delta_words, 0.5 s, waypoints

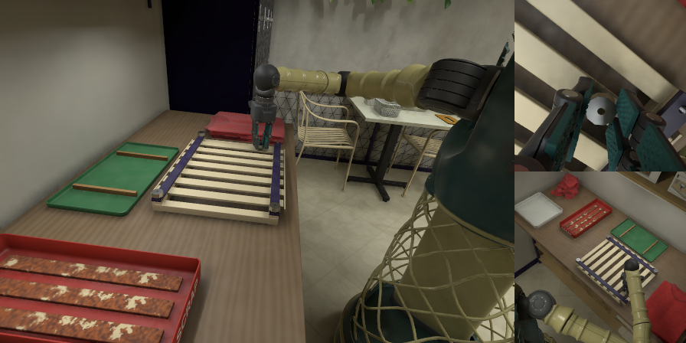R 45 396 932, 0 100 1, 96 0 28, 25. Base. Camera 457, 4 49 87, 100 -8 0

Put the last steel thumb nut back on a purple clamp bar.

R right 42 up 22 near 2 cw 2 close 8 B500500500
